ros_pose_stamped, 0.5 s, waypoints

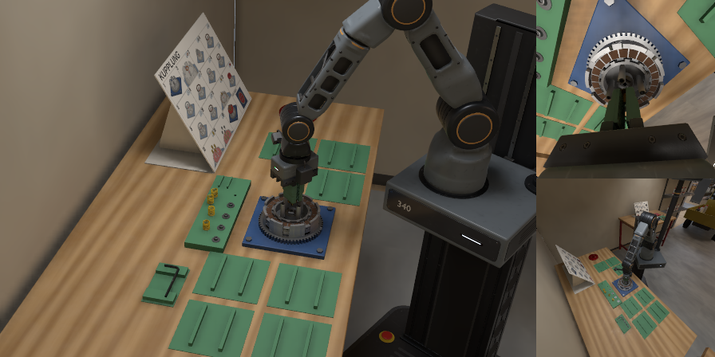R 322 -259 98, -1 1 -100, -97 26 1, 7. Base. Camera 1421 600 1088, -63 -54 -56, -67 74 4
pose: {position: {x: 0.3216, y: -0.2586, z: 0.0978}, orientation: {x: 0.610, y: -0.792, z: -0.005, w: 0.001}}
gripper: {position: 0.0065}
base: {forward: 0.0000, left: 0.0000, turn_left: 0.000}

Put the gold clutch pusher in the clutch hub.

pose: {position: {x: 0.3216, y: -0.2586, z: 0.0938}, orientation: {x: 0.615, y: -0.789, z: -0.002, w: 0.000}}
gripper: {position: 0.0039}
base: {forward: -0.0001, left: 0.0000, turn_left: 0.000}
